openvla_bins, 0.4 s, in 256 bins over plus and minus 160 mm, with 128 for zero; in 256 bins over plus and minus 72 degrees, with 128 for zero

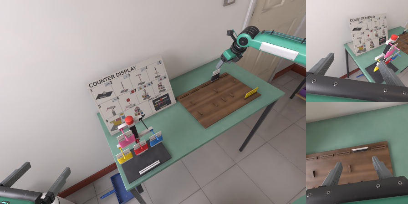R 399 -215 901, -11 36 93, 87 -43 26, 73. L -294 187 436, 12 -41 90, 99 9 -10, 110. Base. Camera 1515, -11 -67 -74

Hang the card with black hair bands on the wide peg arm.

131 133 161 128 128 128 170 128 128 128 128 128 128 255 128 128 128
